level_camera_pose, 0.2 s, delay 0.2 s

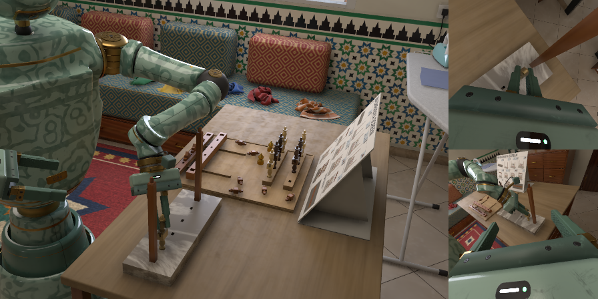R -304 488 777, 86 33 38, 40 0 -91, 110. L -108 651 868, 21 82 -53, -93 0 -37, 13. Base. Camera 752, 3 46 89, 100 -6 0
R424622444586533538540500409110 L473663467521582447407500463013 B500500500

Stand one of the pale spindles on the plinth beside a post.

R424622444586533538540500408110 L473663467521582447407500463034
